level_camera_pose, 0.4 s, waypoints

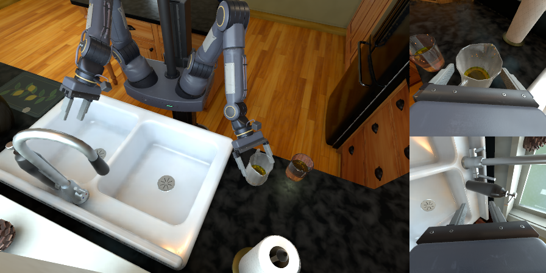R -424 533 468, -43 67 -60, -30 -74 -61, 53. L 210 694 375, 38 53 -76, -89 0 -46, 110. Camera 779, 2 81 59, 100 -2 0
R394633367457567440470426439053 L553674344538553424411500454110

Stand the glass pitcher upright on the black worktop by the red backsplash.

L546664357
